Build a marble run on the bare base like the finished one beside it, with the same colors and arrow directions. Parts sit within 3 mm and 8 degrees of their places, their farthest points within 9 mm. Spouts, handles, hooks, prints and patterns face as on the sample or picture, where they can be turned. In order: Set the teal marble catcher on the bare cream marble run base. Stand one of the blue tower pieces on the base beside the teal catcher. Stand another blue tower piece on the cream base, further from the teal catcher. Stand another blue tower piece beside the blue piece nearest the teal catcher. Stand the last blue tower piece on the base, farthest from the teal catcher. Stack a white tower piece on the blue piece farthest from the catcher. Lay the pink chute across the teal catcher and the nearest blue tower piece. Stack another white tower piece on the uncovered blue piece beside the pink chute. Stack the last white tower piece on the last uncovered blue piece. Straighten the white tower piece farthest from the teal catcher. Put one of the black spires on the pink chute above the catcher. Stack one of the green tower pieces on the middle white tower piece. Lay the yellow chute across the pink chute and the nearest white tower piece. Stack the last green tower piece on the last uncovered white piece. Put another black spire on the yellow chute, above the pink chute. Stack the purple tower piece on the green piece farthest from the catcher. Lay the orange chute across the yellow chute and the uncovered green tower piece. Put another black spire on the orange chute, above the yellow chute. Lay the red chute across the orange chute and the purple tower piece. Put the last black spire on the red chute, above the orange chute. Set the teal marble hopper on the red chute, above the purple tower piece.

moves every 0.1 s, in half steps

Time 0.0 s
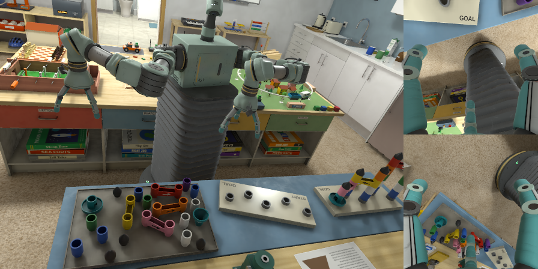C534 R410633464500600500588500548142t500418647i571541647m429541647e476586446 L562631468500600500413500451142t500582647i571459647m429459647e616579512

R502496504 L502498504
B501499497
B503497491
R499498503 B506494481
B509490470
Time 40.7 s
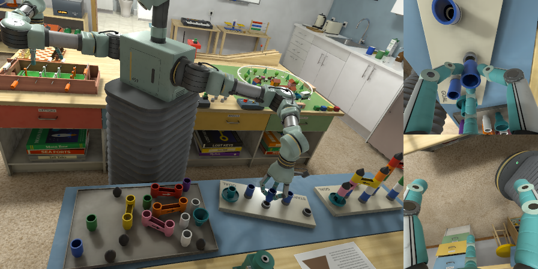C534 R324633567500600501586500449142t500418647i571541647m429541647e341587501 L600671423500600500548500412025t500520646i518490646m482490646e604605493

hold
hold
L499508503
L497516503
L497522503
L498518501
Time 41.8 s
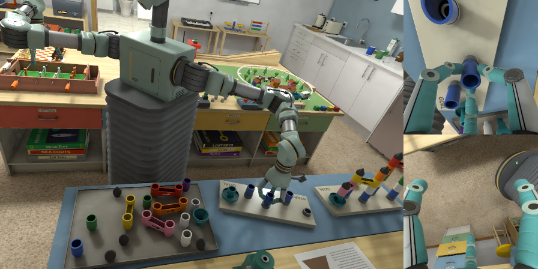C534 R324633567500600500586500449142t500418647i571541647m429541647e341587501 L599678423501600500548499412025t500520646i518490646m483490645e604608492

L501546502
L501542502m525515485
hold
L503528503
hold
hold
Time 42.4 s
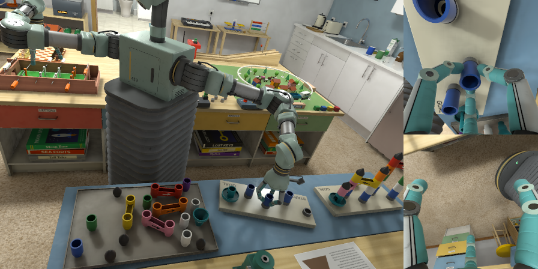C534 R323634568500600500586500449142t500418647i571541647m429541647e341587501 L599681423501600499548499412024t500520645i520490645m484490644e604609491

L502516504t500485493i479511489m518511490
L501508502t500495498i492504497m507504497
L501506502t500501500i500500501m500499500
L501504502t500502500i501499500m499499500e499508503
L501500502t500503500i502499500m498499500
L499492503t500504500i502498499m497499500
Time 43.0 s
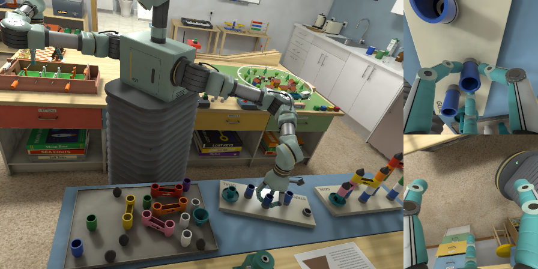C534 R324633567500600501586500449142t500418647i571541647m429541647e341587501 L599681423500600500548500412029t500522646i522489646m482489645e604610492

L499478503t500506500i505496500m493497501
L499464503i504496500m493497501
L499446503t500504501i502498501
L496432502
L482414495i500500501m499499501e503464492
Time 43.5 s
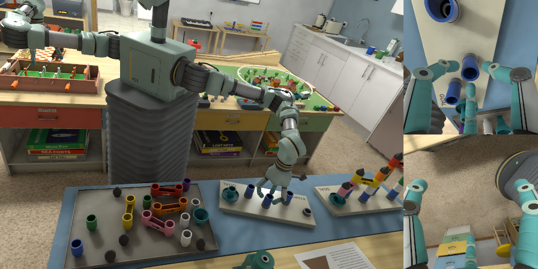C534 R324633567500600501586500449142t500418647i571541647m429541647e341587501 L599674423500600500548500412043t500530647i526485646m474486646e604606492

L460408485e502470479
L420428468
L385460453
L360488442
L352498438e482506385
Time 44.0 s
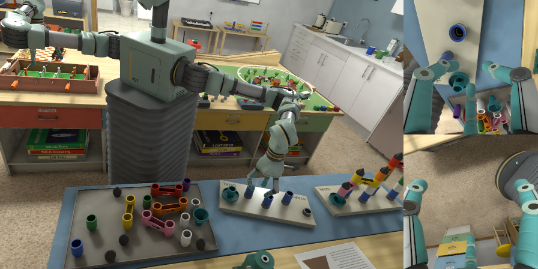C534 R324633567500600501586500449142t500418647i571541647m429541647e341587501 L582661415501600500548500412044t500530647i526485647m474485647e604602482

L351500439e474506378
L351500439
L351502439
L351504439501502502500i500499500
L351508439
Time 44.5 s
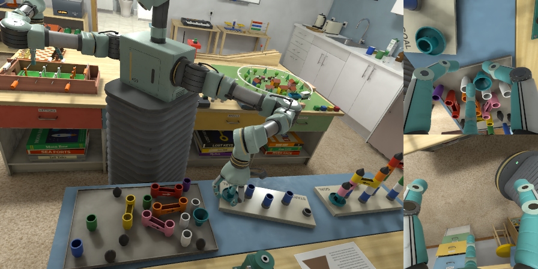C534 R324633567500600501586500449142t500418647i571541647m429541647e341587501 L550662402501600500548500412044t500530647i526485647m474485647e596601454

L351510439
L351510441
L351510441499500503500e396474378
L351510441
L352510438
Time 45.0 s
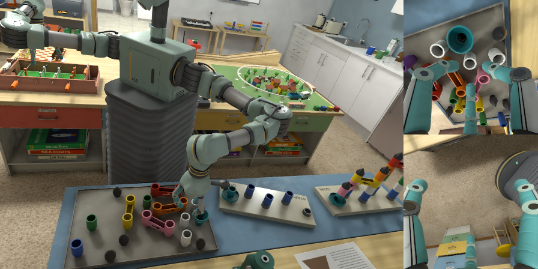C534 R324633567500600501586500449142t500418647i571541647m429541647e341586501 L518665388500600501547501412044t500530647i526485647m474485647e576595427

L352510438
L352510438
L351510441
L351510441
L351510441498502501500
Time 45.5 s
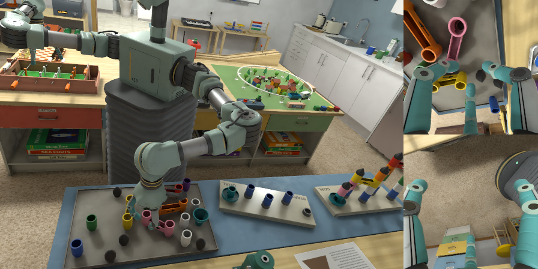C534 R324633567500600501586500449142t500418647i571541647m429541647e341586501 L487668375500600501547501412044t500530647i526485647m474485647e547595408

L353510440
L355508439
L360510442
L372508447
L390506455
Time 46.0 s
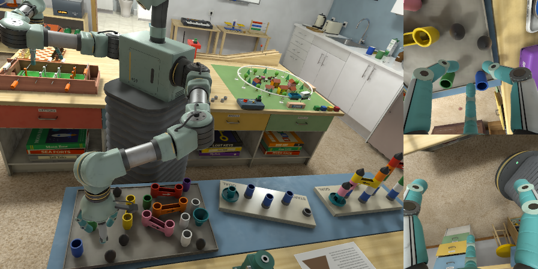C534 R324633567500600501586500449142t500418647i571541647m429541647e341586501 L459670363500600501546501411044t500530647i526485647m474485647e513598401

L417504467
L442502478499500503500
L470500487
L489498494
L500498500500500500500
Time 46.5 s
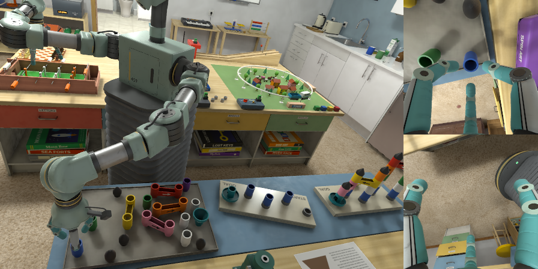C534 R323633567500600501586500449142t500418647i571541647m429541647e341586502 L443671356499600501546501411044t500530647i526485647m474485647e496600403

hold
L503498503
hold
L504500500
L505516502497500499500
L507536501
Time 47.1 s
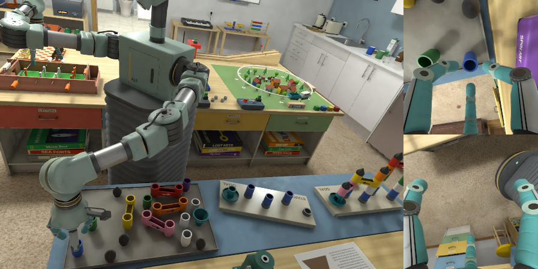C534 R324633567500600501586500449142t500418647i571541647m429541647e341586502 L443672356500600501546501411044t500530647i526485647m474485647e495601403

L506554504497500499500
L505556502t500495500i496503500m504502500
L503542503t500488500i489506500m511506500
L503524501t500494498i492505497m508504497
L503510503t500498500i497502500m502502500
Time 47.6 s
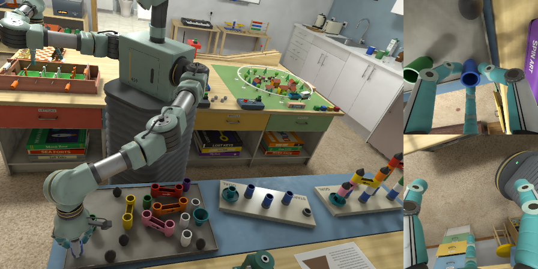C534 R324633567500600501586500449142t500418647i571541647m429541647e341586502 L444682356500600500546500411029t500522647i519489647m480488647e494607404

Lt500496499i495503498m504503498
Lt500487496i485508494m514508494
L507496501t500480491i476513487m524513487
L520482506t500478489i474515484m526515484
L539462513t500479489i475515484
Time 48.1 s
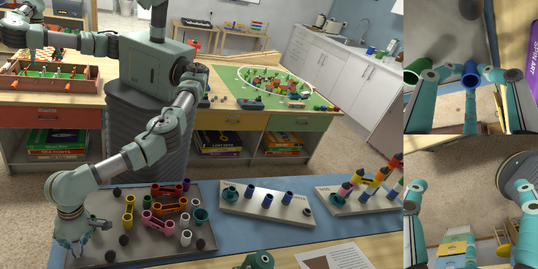C534 R323633567500600501586500449142t500418647i571541647m429541647e341586502 L444683357500600500546500411025t500520646i517489646m482489646e495607404

L566434521
L589418528
L615418537
L633434544
L648458548e652462518
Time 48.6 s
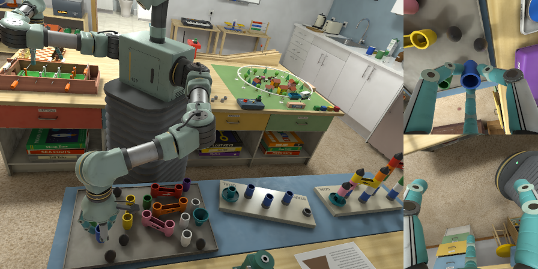C534 R324633567500600500586500449142t500418647i571541647m429541647e341586502 L463668362500600499546499411025t500520646i517489646m482489646e521596402

L655476549
L656486551
L659490552
L659492552
L659494552
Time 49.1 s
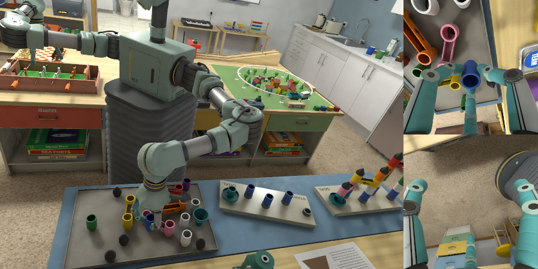C534 R324633567500600501586500449142t500418647i571541647m429541647e341586501 L496665373500600499546500411025t500520646i517489646m482489646e554593411

L658496550
L656496551
L658498550
L657498553
L656498551
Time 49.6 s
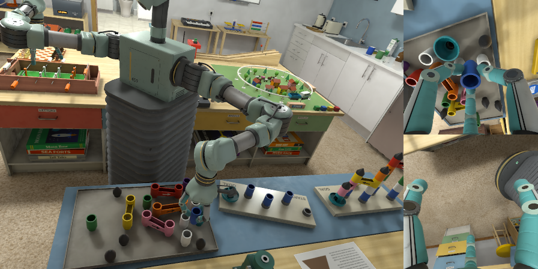C534 R324633567500600501586500449142t500418647i571541647m429541647e341586501 L529664383500600500546500411025t500520646i517489646m482489646e581596431

L656500551
L656502551
L658504550e563528612
L656506551e552526608
L657506553e542526604
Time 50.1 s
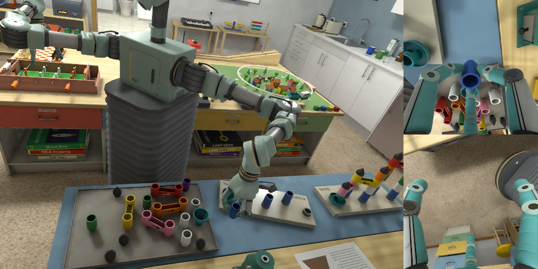C534 R324633567500600501586500449142t500418647i571541647m429541647e341587501 L563666394499600500546500411025t500520646i517489646m482489646e597601456

L656506551
L656506551
L656510551
L657508553e516500565
L656506551e511502554
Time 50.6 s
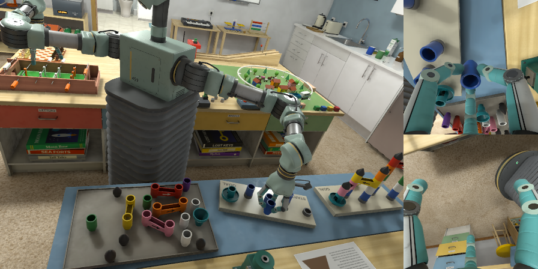C534 R324633567500600501586500449142t500418647i571541647m429541647e341586501 L596668405499600500546500411025t500520646i517489646m482489646e603603475

L656506551
L656506551
L651506549
L637508547
L616508540e498502490
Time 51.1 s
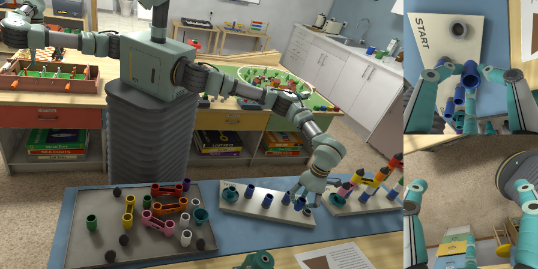C534 R324633567500600501586500449142t500418647i571541647m429541647e341587501 L629670415499600500546500411025t500520646i517489646m482489646e604602480

L590508530e496506482
L564506522e496508482
L537502514
hold
hold
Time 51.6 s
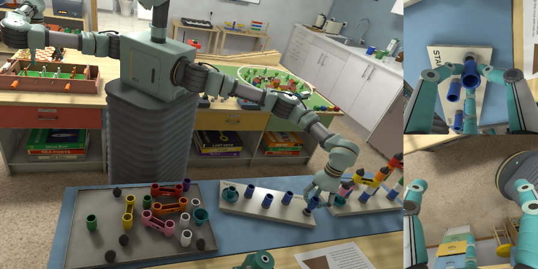C534 R324633567500600501586500449142t500418647i571541647m429541647e341587501 L642671419499600500546500411025t500520646i517489646m482489646e603603477

hold
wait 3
L496496502m525516484
hold
hold
hold
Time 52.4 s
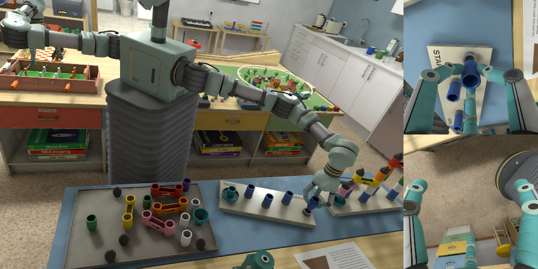C534 R324633567500600501586500449142t500418647i571541647m429541647e341587501 L642671419500600500546500411025t500520646i517489646m482489646e603603477

L500508504
L501518506
L501522506
L500518504
L501514502
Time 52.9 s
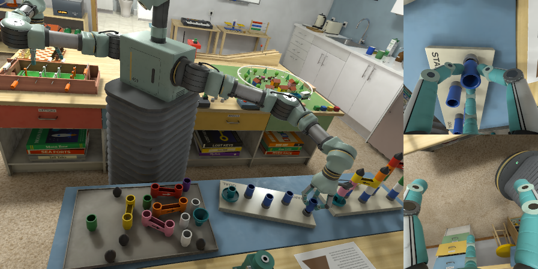C534 R324633567500600501586500449142t500418647i571541647m429541647e341587501 L642675420500600500546500411025t500520646i517489646m482489646e603605477

L498516501
L498522501
L499530503
L499538503
L502546504
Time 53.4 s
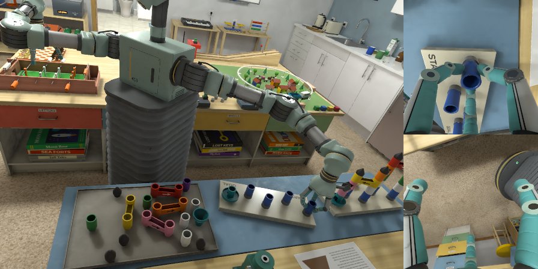C534 R323634568500600500586500449142t500418647i571541647m429541647e341587501 L641679420500600499546499411024t500520646i517490645m482489645e603607476

L502542504
hold
L504530500
hold
hold
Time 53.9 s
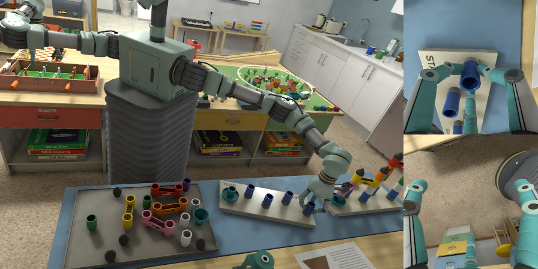C534 R323634568500600500586500449142t500418647i571541647m429541647e341587501 L641681420500600499546499411024t500520645i518490645m483489645e602608475

L503532503t500477488i471517481m528517482
L503536503t500475487i469518479m530518480
Lt500475486m531518479
Li468518478
hold
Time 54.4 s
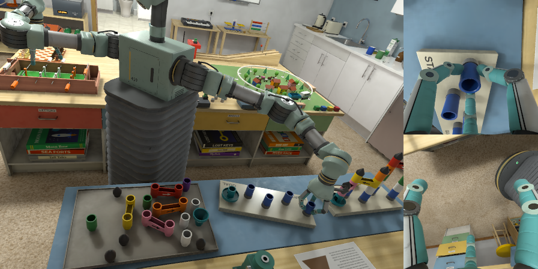C534 R323634568500600500586500449142t500418647i571541647m429541647e341587501 L641682419501600499546499411024t500519645i518489645m483489644e602608475

hold
L502518504t500487494i482511491m517510491
L499508503t500501500i499501500m501500500
L499504503t500502500i501500500m499500500
L499502503t500502500i501499500m498499500
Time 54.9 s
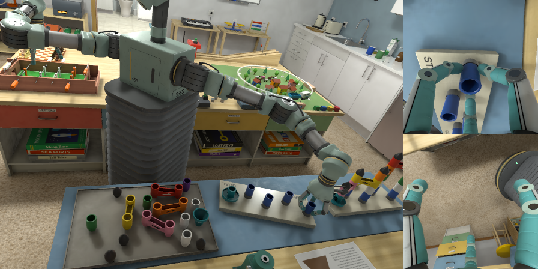C534 R324633567500600501586500449142t500418647i571541647m429541647e341587501 L641683419500600500546500411029t500522645i520488646m481488645e602608476

L499496503t500503500i502499500m497499500
L500490504t500506500i504498500m495497500e501504502
L500478504t500506501i505497501m494497501
L499464503t500505501
L499444503t500503501m497499501
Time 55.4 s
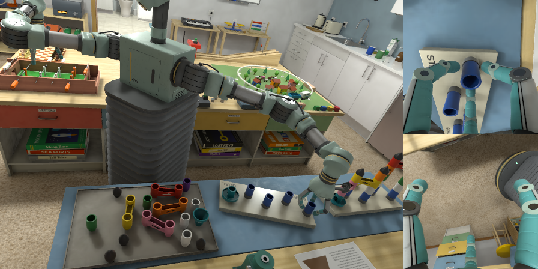C534 R324633567500600501586500449142t500418647i571541647m429541647e341587501 L641679420500600500546500411042t500529646i525485646m475485646e603608477

L496428502
L483410497
L462402488e505454515
L422422473500498500500e503470516
L384456460e501490508
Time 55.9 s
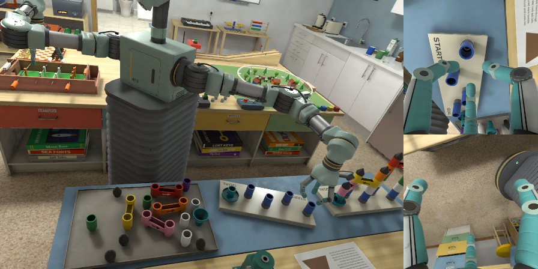C534 R324633567500600501586500449142t500418647i571541647m429541647e341587501 L634662417500600500547500412043t500530646i526485646m474485646e604599480

L357484448500496500500e499504494
L346496444501496502500e497508477
L346498444501494502500e494512466
L347500445501494502500e490510448
L347502445e487510440
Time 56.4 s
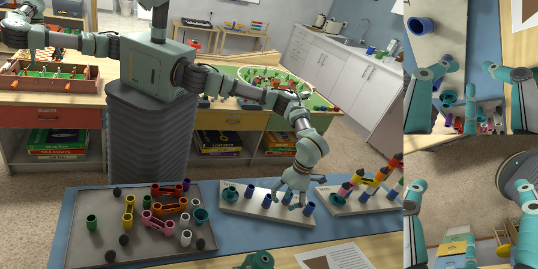C534 R324633567500600501586500449142t500418647i571541647m429541647e341587501 L605662406500600500549500413043t500530646i526485646m474485646e603600476

L347508445501494502500e482510429
L347514445501494502500
L347516445501492502500
L347516445
L349516445498494501500
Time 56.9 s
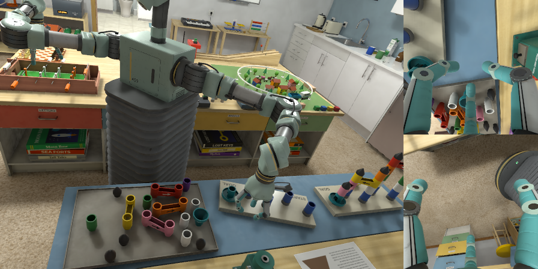C534 R324633567500600501586500449142t500418647i571541647m429541647e341587501 L569665392500600501553501415043t500530646i526485646m474485646e598601458

L349516446498494501500
L349518446498494501500
L349518446501494502500
L352518447
Re501504497 L368516454501496502500e414484400
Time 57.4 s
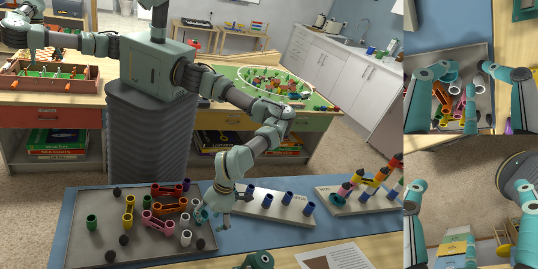C534 R324633567500600501586500449142t500418647i571541647m429541647e341586501 L537669380500600501557501418043t500530646i526485646m474485646e584598435

L386512461
L415508470
L438504479498498501500
L465502489
hold
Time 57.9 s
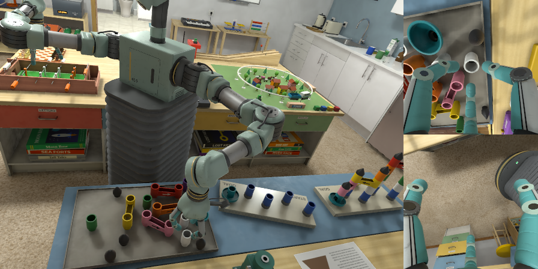C534 R324633567500600501586500449142t500418647i571541647m429541647e341587501 L521672374500600501558501418043t500530646i526485646m474485646e571596422

L496498500
hold
hold
L503516501
L504536500
L505554502499500498500
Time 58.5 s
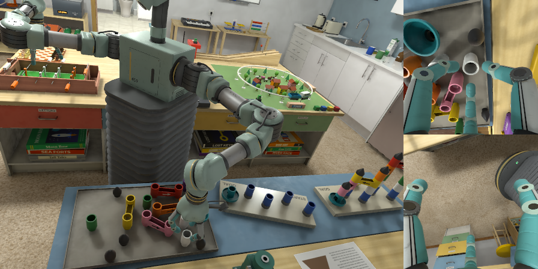C534 R324633567500600501586500449142t500418647i571541647m429541647e341587501 L521675374500600501558501418043t500530646i526485646m474485646e570597421

L503556501t500497500i497502500m503501500
L503542501t500489500i490506500m509505500
L501526502498500501500t500489500m509505500
L501510502t500497499i496503498m504502499
Lt500492496i488507494m512507494
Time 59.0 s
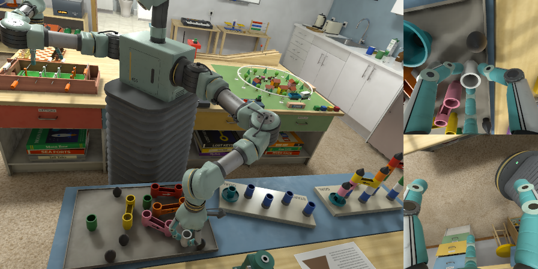C534 R324633567500600501586500449142t500418647i571541647m429541647e341587501 L522683374500600500558500418028t500522646i519489646m480489646e569600421

Lt500484492i479512487m521512488
L501496502t500480490i475514485m525514485
L503476503
L511450506
L530418513
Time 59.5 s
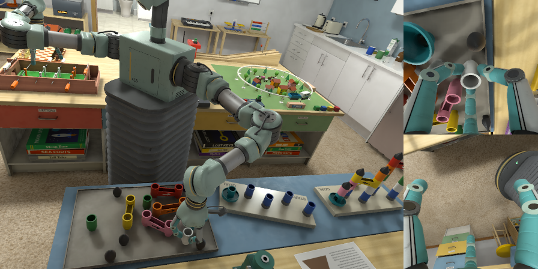C534 R324633567500600501586500449142t500418647i571541647m429541647e341587501 L523679374500600500558500418025t500520645i518490645m482489645e570599421

L554402522
L588412535
L619436546
L640464554
L648480557
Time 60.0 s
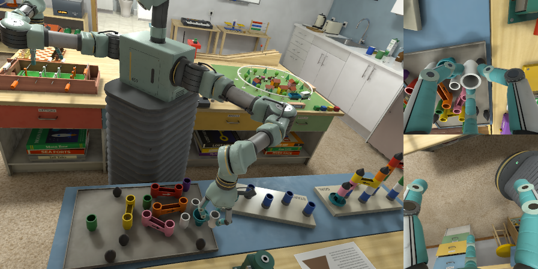C534 R324633567500600501586500449142t500418647i571541647m429541647e341587501 L544664382499600500558500418025t500520645i518490645m482489645e585597436

L649490559
L649492559e558530606
L649492559e552524602
L649494559e542524600
L651494560
